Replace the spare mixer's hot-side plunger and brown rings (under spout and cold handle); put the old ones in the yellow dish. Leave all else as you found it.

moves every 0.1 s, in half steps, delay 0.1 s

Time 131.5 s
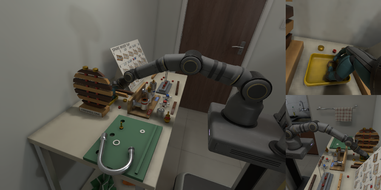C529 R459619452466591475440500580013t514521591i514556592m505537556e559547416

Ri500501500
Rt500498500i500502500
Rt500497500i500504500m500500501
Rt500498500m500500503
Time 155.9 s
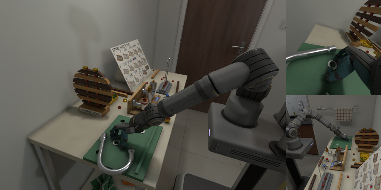C529 R484619365469591471432500573014t514520591i514556592m506537562e580530354

Rt500499500i500499500
Rt500501499i500498499
Rt500503499i501497498m500500498
Rt500504499i501496499m500500497
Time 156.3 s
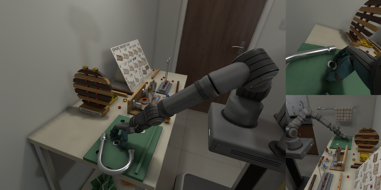C529 R484619365469591471432500573014t514520590i514555591m506537562e580530354

R500494503t500504499
R500484503i501495498m500500497
R500474503t499502499i500496498
R501468501m500500497
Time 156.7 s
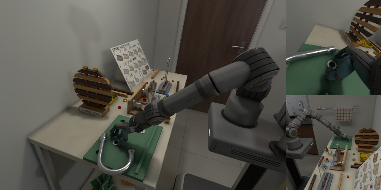C529 R484617365469591471432500573013t514521591i515556592m506537558e581529355

R500472503
R500482503t500501499m500500499
hold
hold
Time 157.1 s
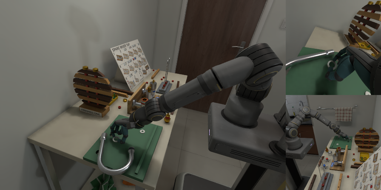C529 R484614365469591471432500573013t514521591i514556592m506537556e582527355

hold
R502464504
R505430513
R511400526
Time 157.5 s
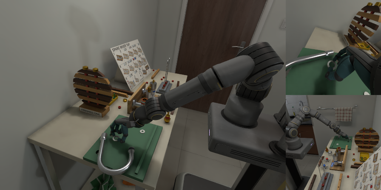C529 R485610366469591471432500573013t514520591i514556592m506537556e583524356

R520394546500502500500
R530406571500504500500
R539422590500506500500
R545446604500506500500m500500501
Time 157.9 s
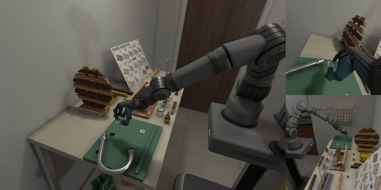C529 R488595373469591472433500574013t514520591i514556592m506537556e588516361

R550466614500508500500
R552480618t500503499
R552486621499506499500i501495498m500501499
R553488622499506499500t500504498m500500498
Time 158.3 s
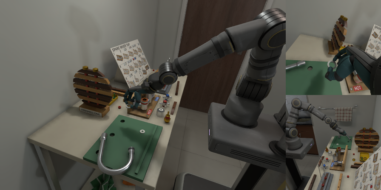C529 R496589391467590473436500576013t514521591i514556592m506537557e594507371

R553490622500508500500i501494498
R553490622t500505498m500500498
R552492621500506500500
R552492621500506500500m500501498
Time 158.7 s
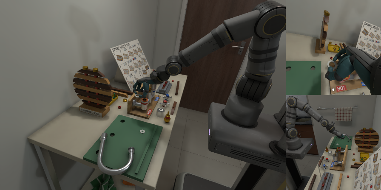C529 R505588414466590474439500579013t514521591i514556592m506537554e599500387

R550492617500506500500t499504498
R547490608500506500500t499502498i500496498
R542490599500506500500i500497499m500500502
R538490589500506500500t500501499
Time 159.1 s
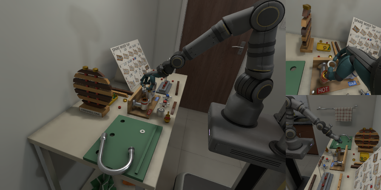C529 R512587429466590474441500581014t514521591i514556592m506538553e603498396

R533496579i501496499m500499503
R525516561500504500500
R519534544
R511536526
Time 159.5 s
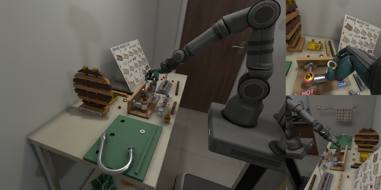C529 R518588442465591476443500582013t514521591i515556592m506537556e606498406

R506524514
hold
hold
R499502501
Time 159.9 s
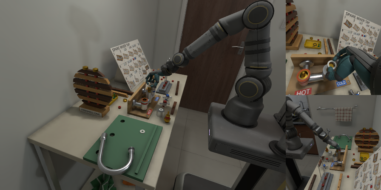C529 R519591444465590476443500582013t514521591i515556592m506537556e605499409

hold
hold
hold
R500504500
R500506500
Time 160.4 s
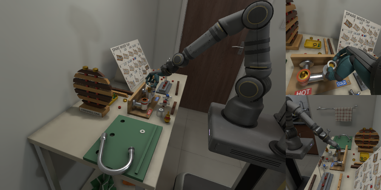C529 R518591444465590476443500582013t514521591i515556592m506537556e605499409

R501510501
R500510503
R500512503
R500510500
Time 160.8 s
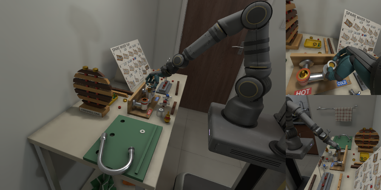C529 R519593444465590476443500582013t514521591i515556592m506537556e604499411

hold
hold
hold
R499512501
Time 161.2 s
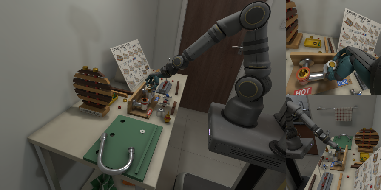C529 R519594444465590476443500582013t514521591i515556592m506537556e604499411

R499522501
R499530501
R500528500
R500520500
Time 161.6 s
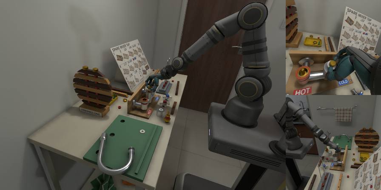C529 R518597444465590476443500582013t514521591i515556592m506537556e602501414

hold
hold
hold
Ri500497499
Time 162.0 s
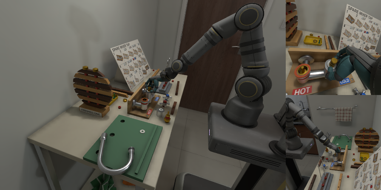C529 R518599444465590476443500582013t514521591i515556592m506537556e601501415

Rt500501500i500499500
Rt500499500i500501500
Rt500498500i500502500
R499500501t500497500i500503500
Rt500497500i500504500
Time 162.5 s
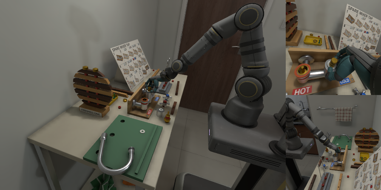C529 R518599444465590476443500582016t514519591i515557592m506537556e601501415

Ri499504500m500500503
Rt499500500m500500504
Ri499501499m500500505
Ri500500499
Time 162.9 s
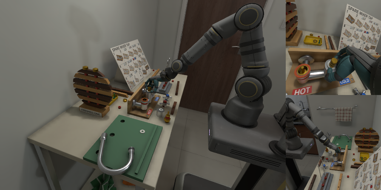C529 R518599444465590476443500582019t514517591i514561592m506537559e601501415

R501494501
R501466501
R500434500500498500500
R498412493501494499500m500500501
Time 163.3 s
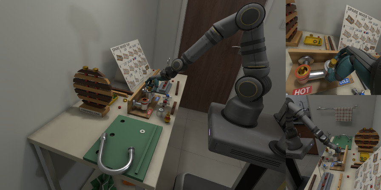C529 R519597444465590476443500582019t513518591i514561591m506537562e602501414

R496408483503486497500
R495432473506472497500
R493458466507458498500
R490482461508446497500
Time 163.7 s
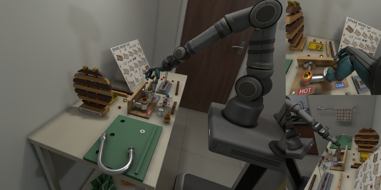C529 R518583440470592474433499574018t513518591i514561591m506537563e610497406

R487492455511438497500
R486500447513430495500
R486502438513424495500
R487504434513420495500
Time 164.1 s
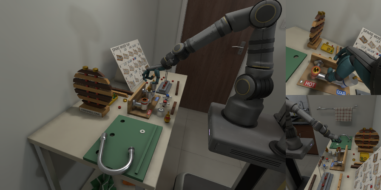C529 R517583431483594471411497545018t513518591i514561591m506537563e610498410

R486506433513420495500
R487508428515420495500
R485508424514424494500
R485508416513434495500
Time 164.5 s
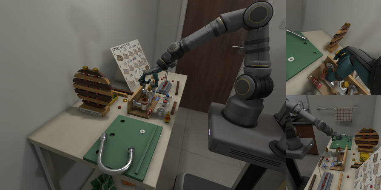C529 R515584421496596474400498507018t513518591i514561591m506537563e608499415

R483510406508446497500
R484514393507462498500
R484522382503476500500
R485540383503486500500
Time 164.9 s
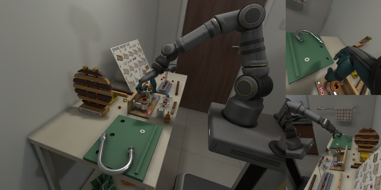C529 R513586406505598479403500477018t513518591i514561591m506537563e604501418

R485562392500492500500
R488588418500494500500
R492606441
R496608466
